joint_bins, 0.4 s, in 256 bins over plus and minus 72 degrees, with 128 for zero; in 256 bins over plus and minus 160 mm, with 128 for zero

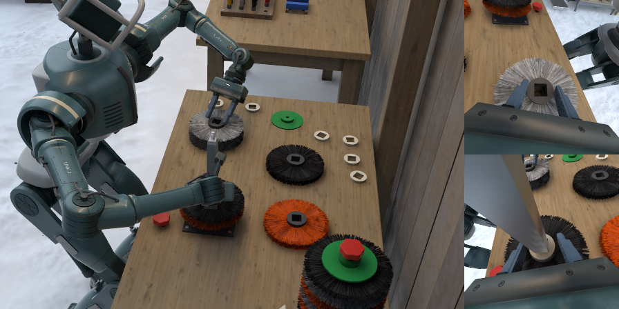R joints 89 49 -97 99 -46 61 -74, 426 -87 847, -23 71 -66, 95 31 0, 61. L joints 111 91 -125 117 -47 70 -87, 305 271 827, -14 -73 -66, -98 17 1, 52. Torso joints 262. Base. Camera 849 -1239 1932, -24 75 -62, 94 33 3

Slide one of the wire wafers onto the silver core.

128 131 129 125 129 133 125 172 137 120 146 134 136 134 154 99 128 128 128 128
